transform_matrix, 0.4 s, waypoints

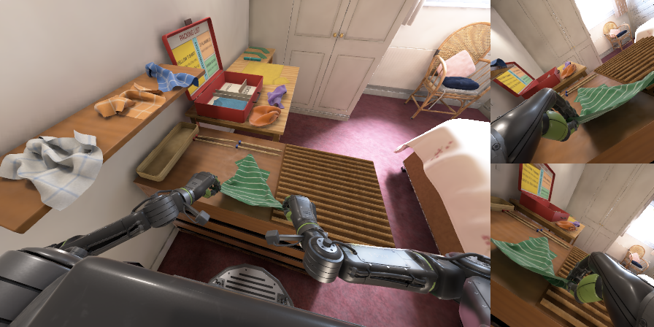R 355 -69 794, 33 20 -92, 94 0 34, 0, tips 15 45 122, 21 56 125, 4 56 124, -13 52 122, -28 54 109. L 380 184 794, 35 -20 -91, -91 16 -38, 0, tips 14 -41 123, 21 -52 126, 4 -52 124, -13 -47 121, -28 -49 109. Base. Head 12 50. Camera 95 17 1316, 63 13 -77, 21 -98 0
right matrix: -0.073 0.940 0.333 0.355 0.979 0.004 0.202 -0.069 0.188 0.341 -0.921 0.794; gripper: 0.000; thumb: 0.015 0.045 0.122; index: 0.021 0.056 0.125; middle: 0.004 0.056 0.124; ring: -0.013 0.052 0.122; little: -0.028 0.054 0.109
left matrix: -0.221 -0.911 0.349 0.380 -0.967 0.157 -0.202 0.184 0.130 -0.382 -0.915 0.794; gripper: 0.000; thumb: 0.014 -0.041 0.123; index: 0.021 -0.052 0.126; middle: 0.004 -0.052 0.124; ring: -0.013 -0.047 0.121; little: -0.028 -0.049 0.109
base: 0.000 0.000 0.000
head: 0.208 0.872

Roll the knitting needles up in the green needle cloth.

right matrix: -0.073 0.940 0.333 0.358 0.979 0.004 0.202 -0.069 0.189 0.341 -0.921 0.793; thumb: 0.017 0.055 0.118; index: 0.020 0.048 0.122; middle: 0.004 0.054 0.123
left matrix: -0.220 -0.911 0.350 0.382 -0.967 0.156 -0.202 0.184 0.130 -0.383 -0.915 0.792; thumb: 0.016 -0.048 0.121; index: 0.020 -0.046 0.123; middle: 0.004 -0.051 0.124; little: -0.028 -0.050 0.109
base: -0.015 0.000 0.000
head: 0.206 0.872
